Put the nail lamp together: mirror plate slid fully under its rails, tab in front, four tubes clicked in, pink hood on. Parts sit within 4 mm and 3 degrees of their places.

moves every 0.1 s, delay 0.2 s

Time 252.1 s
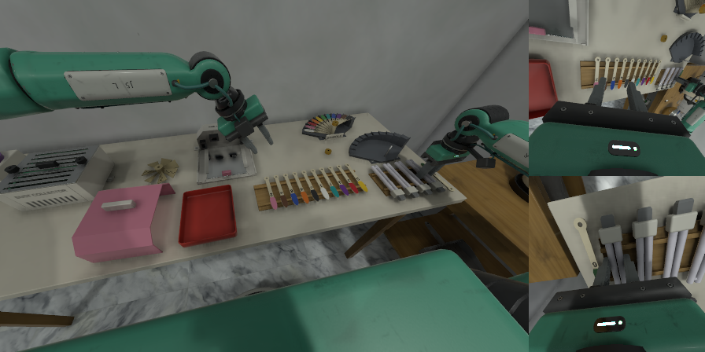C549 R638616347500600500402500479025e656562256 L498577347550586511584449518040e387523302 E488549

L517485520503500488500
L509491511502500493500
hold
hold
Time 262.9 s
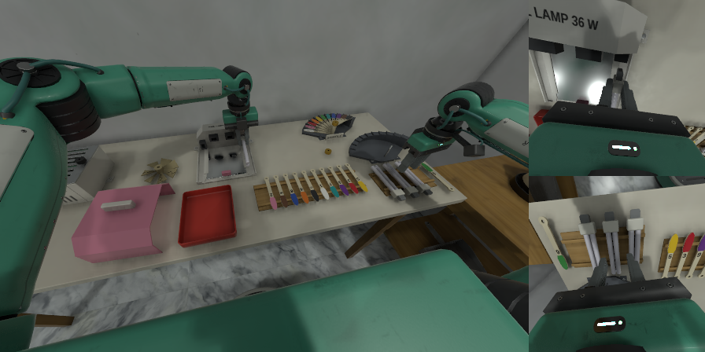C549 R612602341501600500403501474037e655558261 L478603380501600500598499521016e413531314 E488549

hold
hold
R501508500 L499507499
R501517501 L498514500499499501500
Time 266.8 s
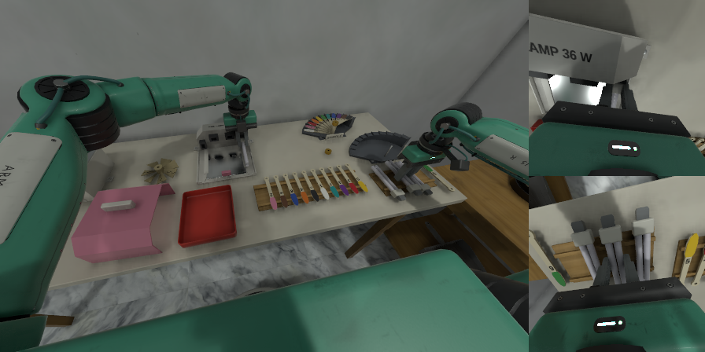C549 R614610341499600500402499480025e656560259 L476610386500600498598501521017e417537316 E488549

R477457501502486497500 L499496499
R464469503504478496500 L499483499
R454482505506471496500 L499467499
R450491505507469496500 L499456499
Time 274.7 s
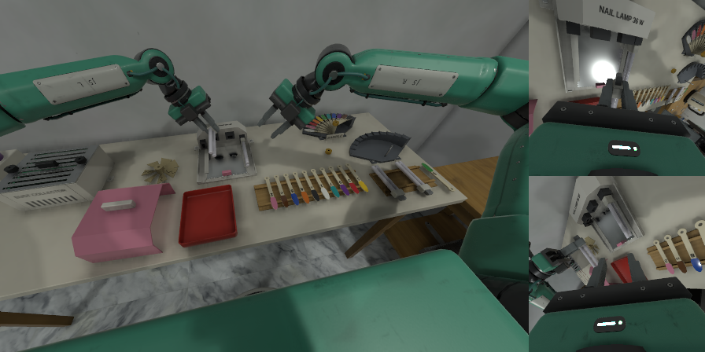C549 R503573354440579516573561470040e621532317 L456584370542590510588457519016e371533294 E488549

R554507494496531492500 L479512501496500518500
R554507493495531493500 L479518502496500518500
R554508493495531493500e519504477 L480525501497500517500e518496511
R554507493494531494500e517504477 L484530501497500513500
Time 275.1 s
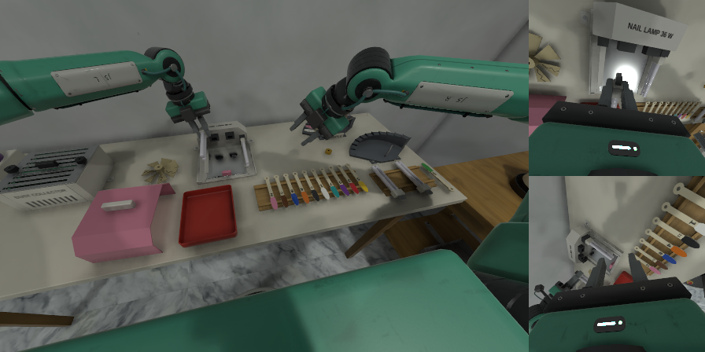C549 R526576352461586534557551436043e633531304 L447589371516599504596483521016e378527297 E488549

R554507492493530495500 L490530500498500507500
R554507491493530497500 L496523499500500503500
R554507490492531498500 L499510499
R554507490492531500500
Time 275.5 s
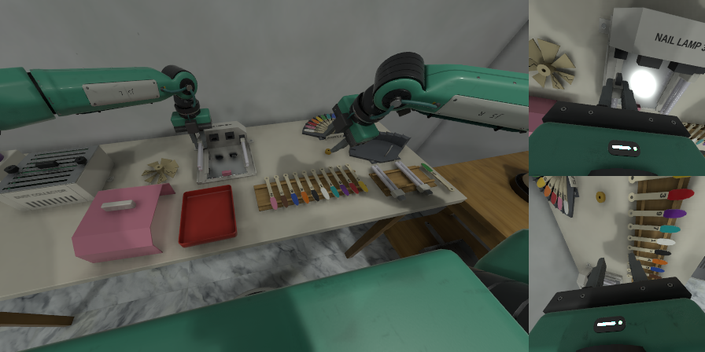C549 R549580349483591538526541413043e642535293 L441602371500600500598500521016e383528301 E488549

R552506490492531502500
R552506490491531502500
R552506489491530502500
R551507489492530503500
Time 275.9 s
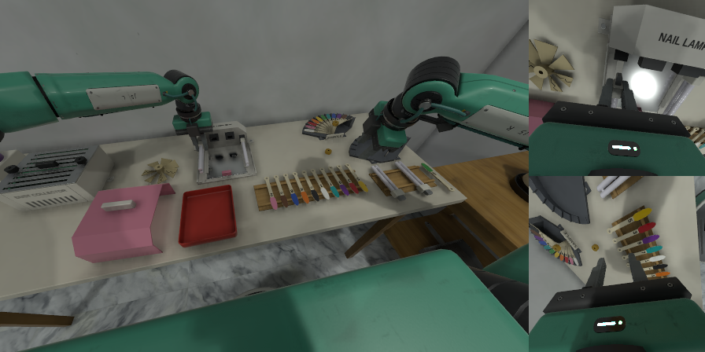C549 R572583344498595532482531407043e650544280 L441603372500600501598500521016e383529301 E488549

R551507489492531503500
R551506489491531503500
R550506489491530503500
R549508489492530503500e503517479
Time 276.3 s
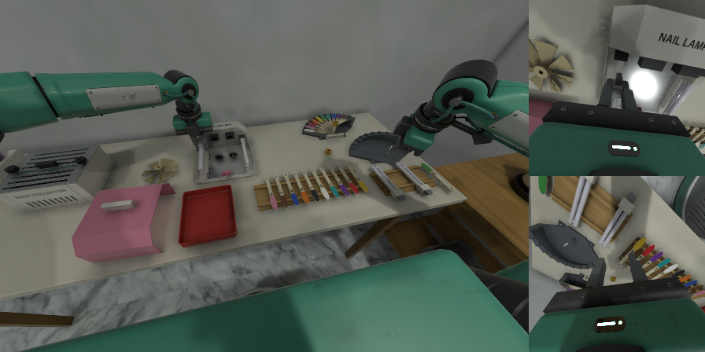C549 R594587340505598519441518421043e654553267 L441603372500600501598500521016e383529301 E488549

R549511489492530503500e502520480
R545518490494527503500e501518481 L499499499
R538528492496523503500
R530533493497519503500
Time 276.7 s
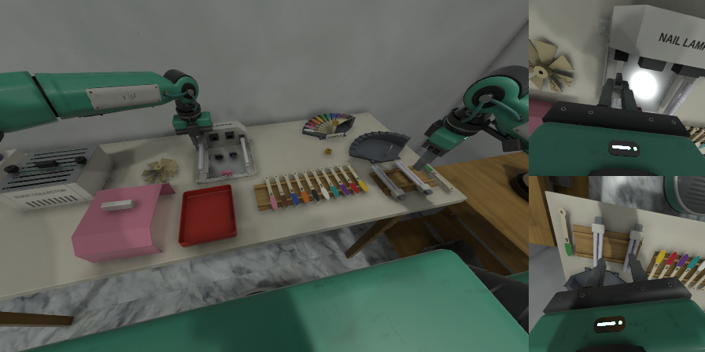C549 R615591335504600505412506453043e656562257 L441603372500600501598500521016e383529301 E488549

R522529495499515503500
R515519497500510502500
R506507498
R500500499
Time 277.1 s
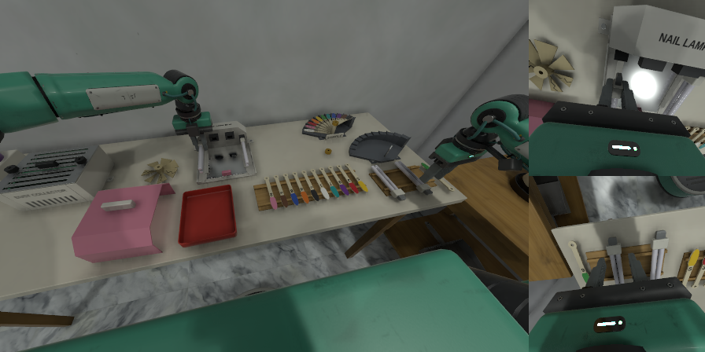C549 R627604333500600500402500478043e656567248 L441603372500600501598500521016e382529301 E488549

hold
hold
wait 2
R498498499
hold
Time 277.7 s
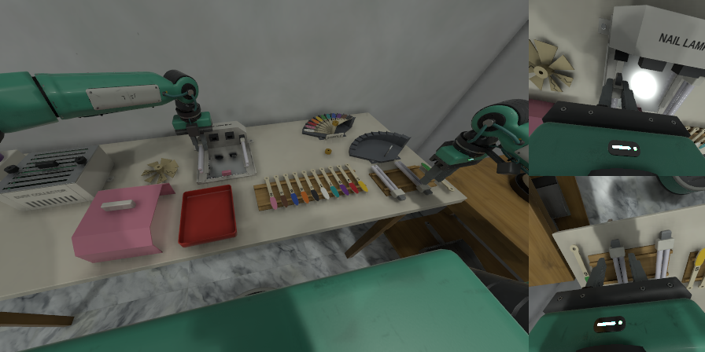C549 R628606333500600500402500479043e656568246 L441603372500600501598500521016e383529301 E488549

hold
R499498499
hold
R499500498 L499501499
R500508498 L498509501
R500516498500501499500e500502498 L498517504
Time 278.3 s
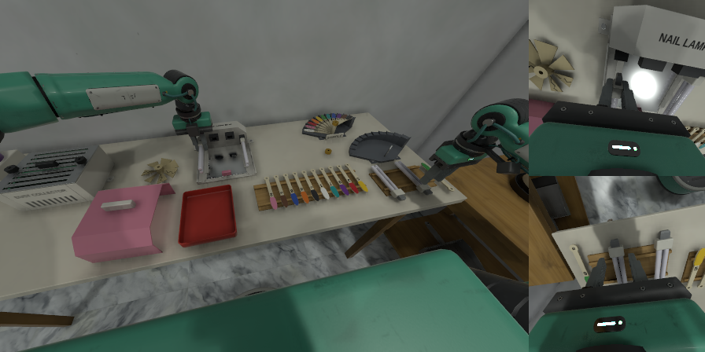C549 R628605333500600500402500479043e656568246 L441603372500600501598500521016e383529301 E488549

R500519498e499504500 L498519505
R500517499500500500500 L498515504
R500513499 L497508504
R499509498500500500460 L497502506
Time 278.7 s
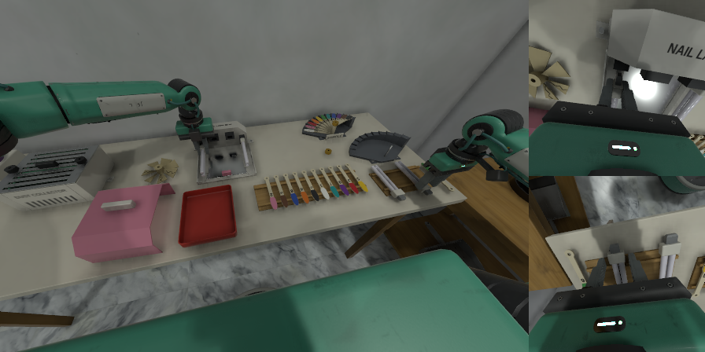C549 R628612332500600500402500480043e656569245 L440610374500600501598500521016e383533302 E488549

R499504499500500500460 L497499509
R499501499500500500467 L498499509
hold
L499500502500500500500
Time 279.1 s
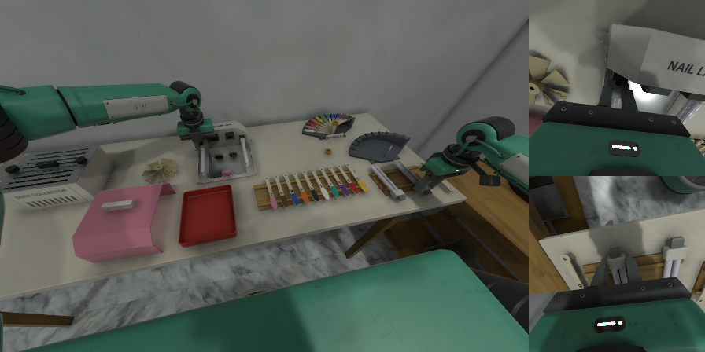C549 R628616333500600500402500480031e656569245 L439612377500600501598500521016e385535304 E488549

hold
L499499499
hold
hold
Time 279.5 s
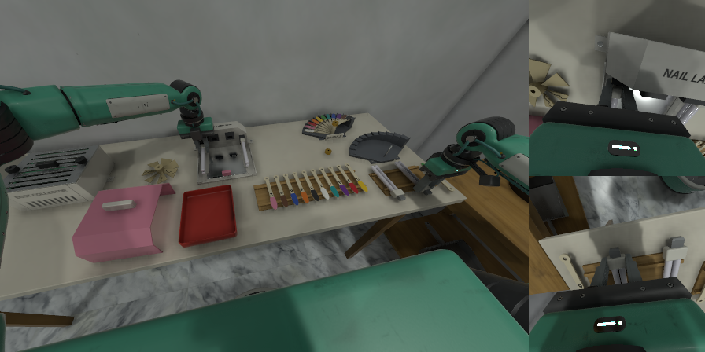C549 R628616333500600500402500480031e656569245 L439612378500600501598500521016e386535305 E488549

hold
hold
hold
L499499500
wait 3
L499499503
L498500507500501499500
L497500510
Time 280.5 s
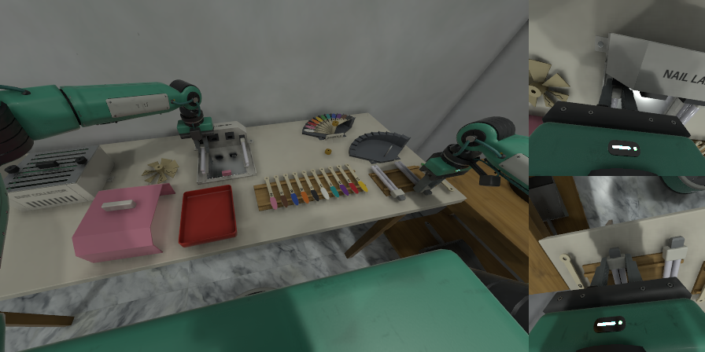C549 R628616333500600500402500480031e656569245 L439612378500600501598500521016e386535305 E488549

L496500513
hold
hold
L497500506
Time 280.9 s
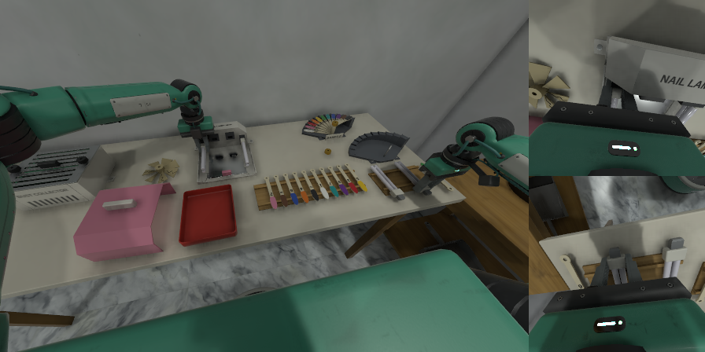C548 R628616333500600500402500480031e656569246 L439612381501600499598500520016e387537307 E488549

L498500501
L499500498
L500500496
hold
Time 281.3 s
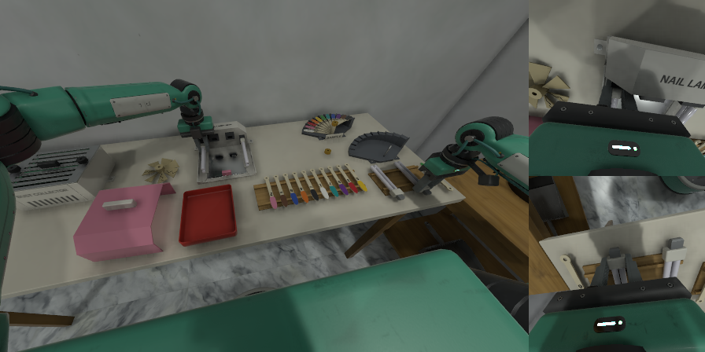C549 R628616333500600500402500480031e656569246 L439612380501600500598499520016e387537306 E488549

hold
hold
hold
hold
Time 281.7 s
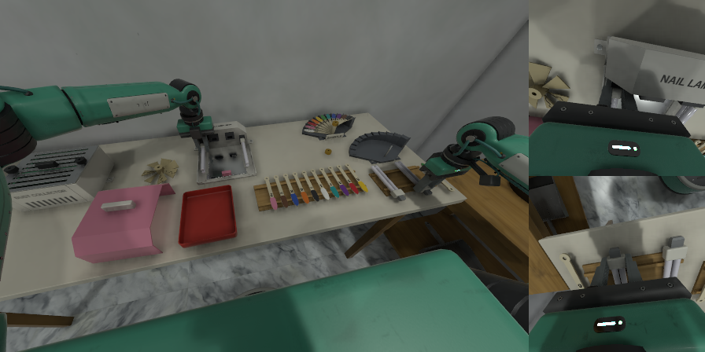C549 R628616332500600500402500480031e656569245 L439612379501600500598499520016e386536305 E488549

R500487499 L500500498
R499473499 L500500499501500500511
R497462499500499500500
R494458500500497500500e500495513
R485455502500493500500e500492519
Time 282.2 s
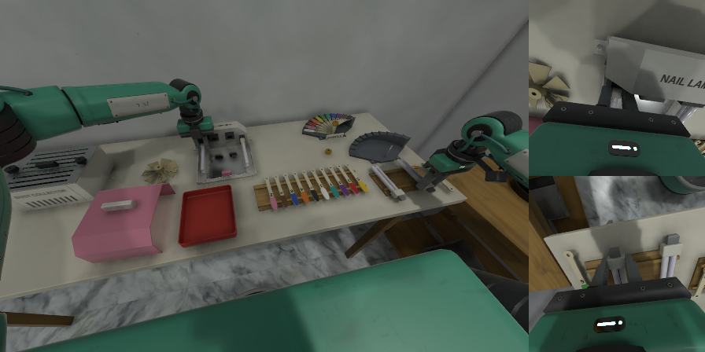C549 R628610332500600500402500480031e656568245 L439612379501600500598499520027e386536305 E488549

R474456505500487500500 L499497499
R461470508500480500500 L499484499
R450486510500475500500 L499470499e503484498
R445496510500473500500 L499460499
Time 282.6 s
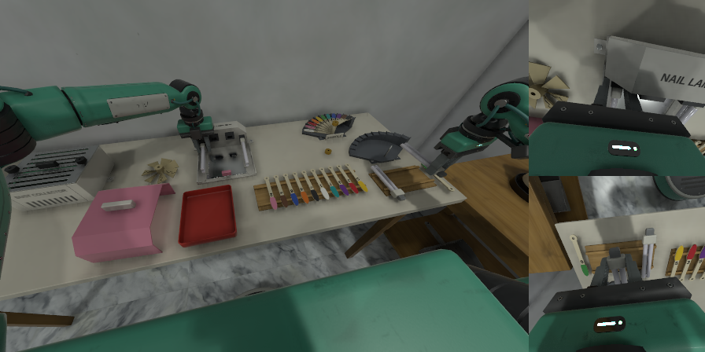C549 R622593334500600500405500469031e656565252 L439612379501600501598499520027e386536305 E488549

R445498511500472500500 L498457497500499500500
R444499511500472501500 L493462486500493500500
R444499511500472501500 L488471474500485500513
R443499511501472501500e482469542 L483482462499478500500
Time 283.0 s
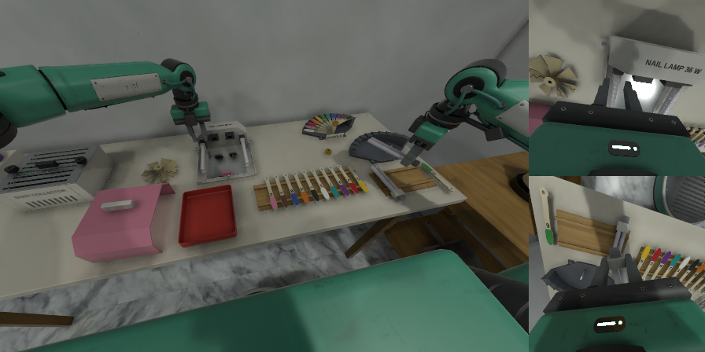C549 R600589339501600499424500435031e654553267 L439596379501600501598499521027e386528303 E488549

R444499511501472501500 L479492455499474500500
R445499512501472500500 L478496452500472500500e469486467
R444500512500472500500 L478496451500472500500e470487465
R445500512500472501500 L478496451499472500500e472491465
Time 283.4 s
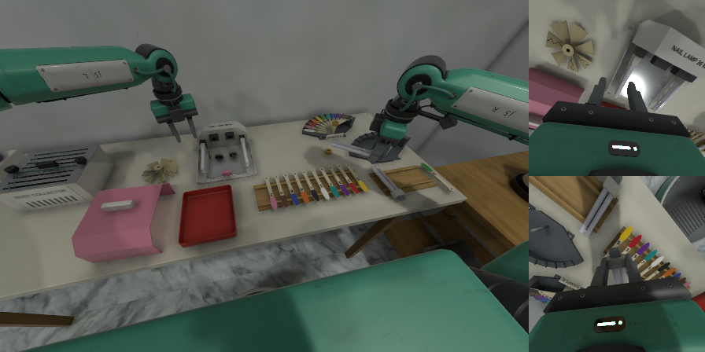C549 R577589344500600500457500410031e647541285 L432588365500600501587500548040e375521292 E488549

R445500511500472501500 L478497452499472500500e473494464
R444499511501472501500 L479497451499471500500e474496462
R444498511501472500500 L478497451500471500500e474498460
R445499511500472500500 L478497451500472500500e475501459
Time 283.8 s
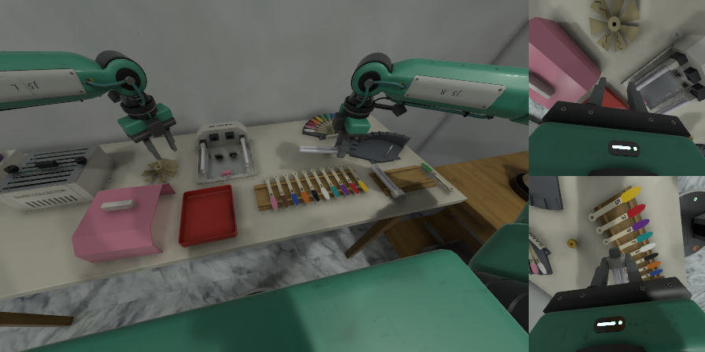C549 R554589350500600499498499400031e633531304 L423587344500600501560499580040e362516276 E488549

R445499511500472501500 L478497452499472500500e477503458
R445500511500472501500 L479497453499472500500e479507457
R446499511500472501500 L481497455499473500500e480510457
R446499511501472500500 L483497461499477500500e484511463
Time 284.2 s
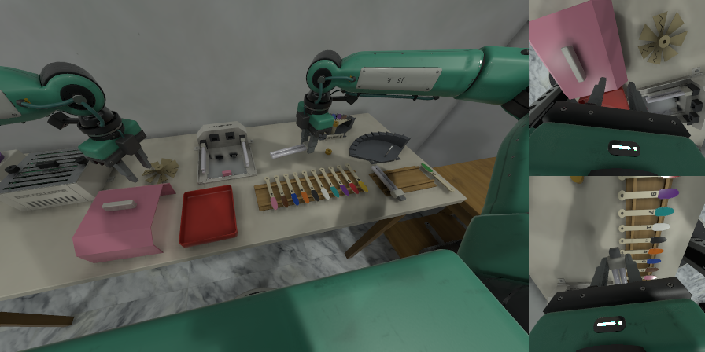C549 R530589356500600499539499408031e615526320 L414586324500600501522499598040e351516257 E488549

R446499511501472500500 L487498470500483500500e489510472
R446500512500472500500 L493498483500491500500
R447500512500472501500 L498499494499497500500
R447500512501472501500
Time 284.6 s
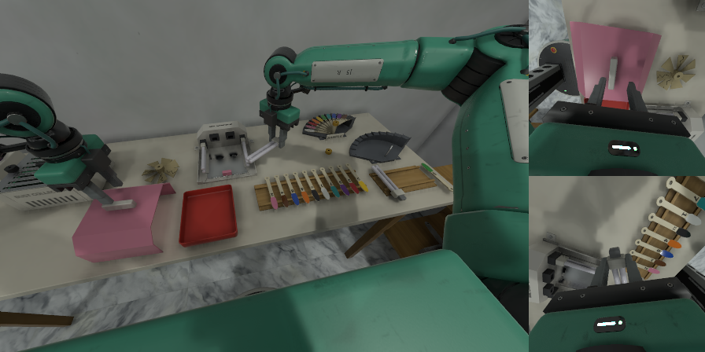C549 R507589361501600499573499432031e593524332 L407585308500600500488500599040e343521241 E488549

R447499511501472501500
R447500510500472500500e445507508
R448502510500473500500e444508505
R451512510501474501500e448513503
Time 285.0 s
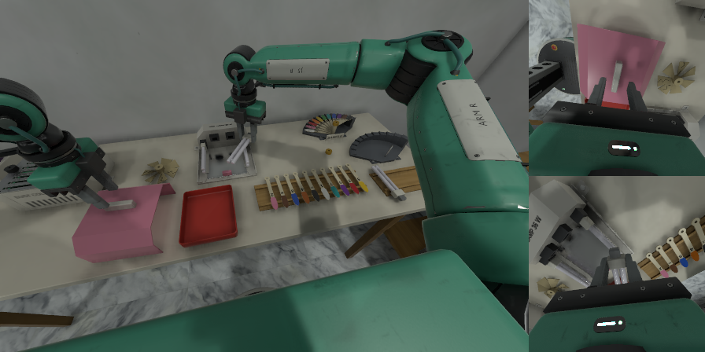C549 R483589367501600499595499468031e571528339 L406585306500600500485501599040e343521239 E488549

R456521510501476501500e451521502
R465524508501481500500e459522500
R475520506501486500500e468518499
R488511503501492501500e485509499
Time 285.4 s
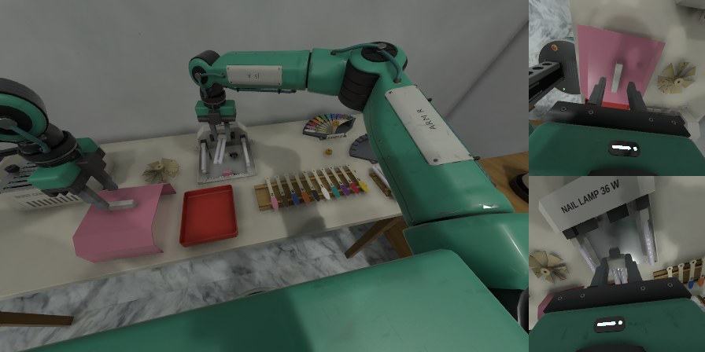C549 R462594372501600499600499507031e548533341 L406585306501600500485501599040e343521239 E488549

R498503501
hold
hold
hold
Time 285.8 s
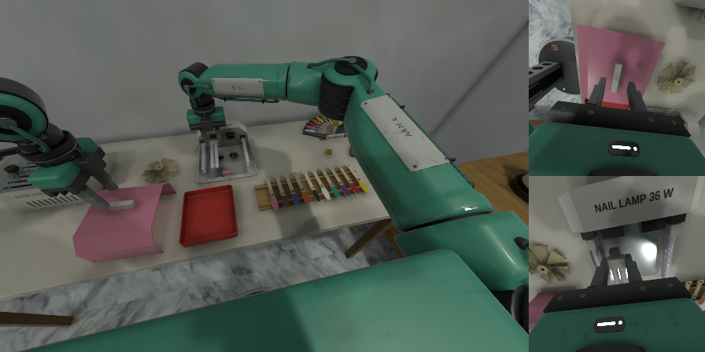C549 R454600374500600500598500520031e541537340 L407585306501600500485501599040e343521239 E488549

hold
R502500499 L502499499
R503500499
hold
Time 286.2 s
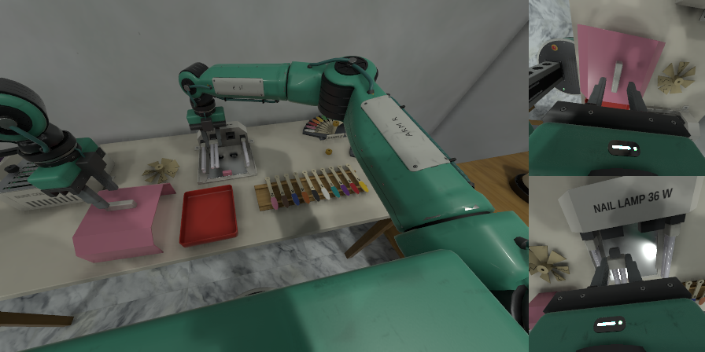C549 R455600374500600500598500520031e541537340 L406585306501600499485501599040e343521239 E488549

hold
hold
R501502502499500499500
R500505504
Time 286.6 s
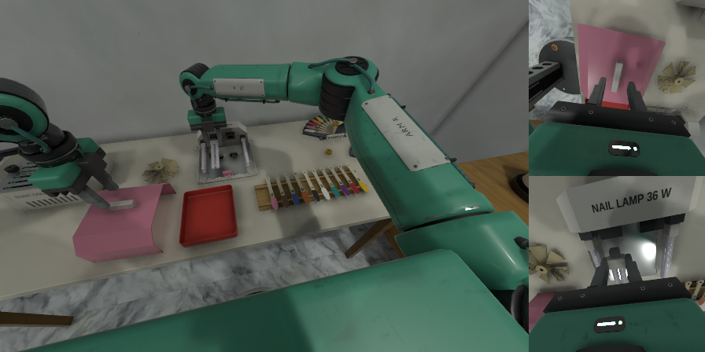C549 R455601374500600500598500520031e541537340 L407585306501600499485501599040e343521239 E488549

R500506504499501500500
R500504504499501500500
R500502505
R500500506
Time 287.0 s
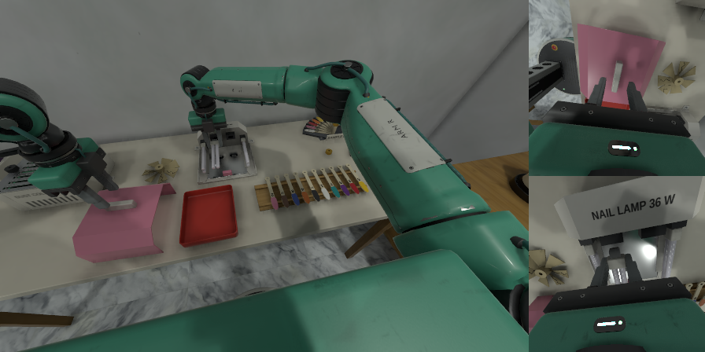C549 R455603375501600498598499519031e539539340 L407585306501600499485501599040e343521239 E488549

R500499508
R499499509
R499499506
R501499502
